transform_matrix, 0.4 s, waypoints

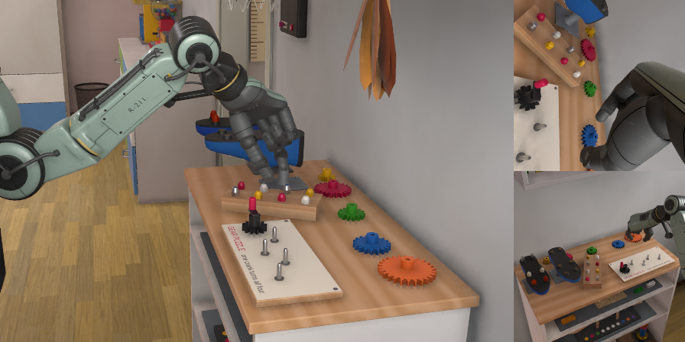R 660 -102 163, 30 -29 -91, 70 72 0, 24, tips 19 26 149, 20 86 150, 8 52 90, -14 48 80. Base. Camera 307 -1107 508, 29 90 -32, 95 -30 1
matrix: -0.649 0.697 0.305 0.660 0.633 0.717 -0.292 -0.102 -0.422 0.004 -0.907 0.163; gripper: 0.024; thumb: 0.019 0.026 0.149; index: 0.020 0.086 0.150; middle: 0.008 0.052 0.090; ring: -0.014 0.048 0.080
base: 0.000 0.000 0.000

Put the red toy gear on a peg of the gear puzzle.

matrix: -0.649 0.698 0.304 0.660 0.633 0.717 -0.294 -0.101 -0.423 0.002 -0.906 0.163; thumb: 0.020 0.027 0.149; index: 0.020 0.087 0.150
base: 0.000 0.000 0.166
